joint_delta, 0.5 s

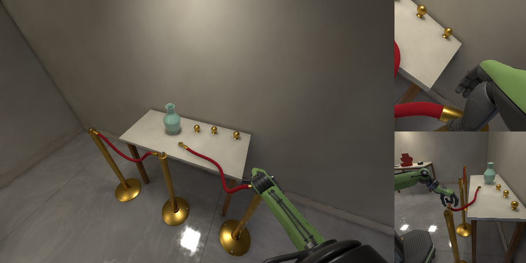R joints -9 33 100 -63 50, 433 -415 909, 1 -10 -100, 79 -60 7, 49, tips 15 15 124, 24 78 126, 6 79 125, -10 41 66. Torso joints 866. Base. Camera 130 -24 1627, 71 -21 -67, -28 -96 0

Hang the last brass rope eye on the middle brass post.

R418630610623510500t500501500i500500500m500500500r500500500 B500500500
